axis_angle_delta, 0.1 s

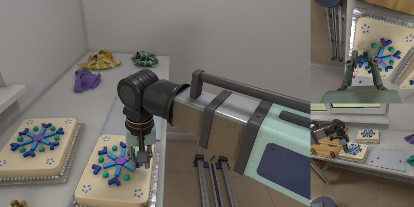R 559 204 96, 1 0 -100, 36 93 0, 25. Base. Camera 208 379 538, 72 -44 -54, -51 -86 3

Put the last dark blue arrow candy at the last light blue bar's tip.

position: -0.8 0.5 -0.7; rotation: 0.15 0.19 0.97 0.9; gripper: 2.2
base: 0.0 0.0 0.0
